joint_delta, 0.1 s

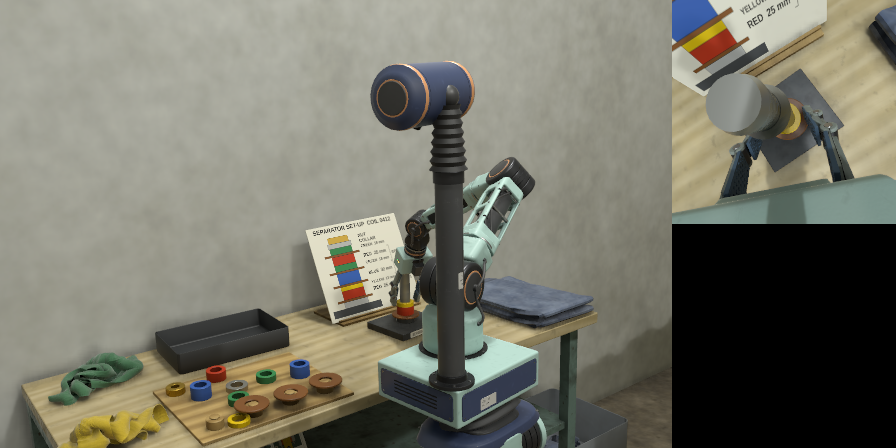R joints 82 59 62 100 103 -39 -144, 531 -373 964, 40 -17 -90, -38 -92 0, 65. Torso joints 424. Base. Camera -942 1148 1674, 74 -63 -22, -66 -75 -5

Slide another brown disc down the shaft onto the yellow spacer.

R535477531538522497466530 B500500500
